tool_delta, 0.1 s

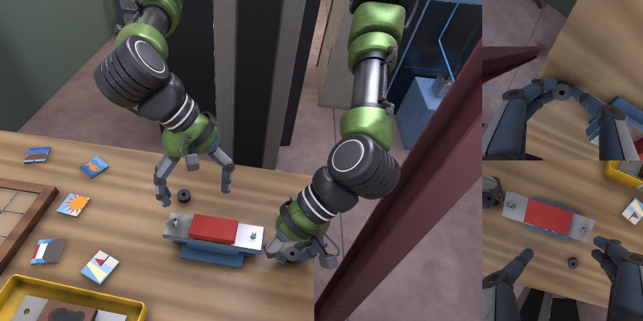R -66 449 341, 2 98 -21, -97 -3 -24, 91, tips 0 -54 146, 12 54 147, -12 53 149. L 115 538 265, 0 100 0, -95 0 -31, 20, tips 0 20 145, 12 -17 146, -12 -18 146. Base. Camera 558, 3 73 68, 100 -4 0

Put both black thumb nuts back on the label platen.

R446520503506482468501t500499499i500500500m500501499 L500500500500500500485t500488496i500508497m500511496 B500500500
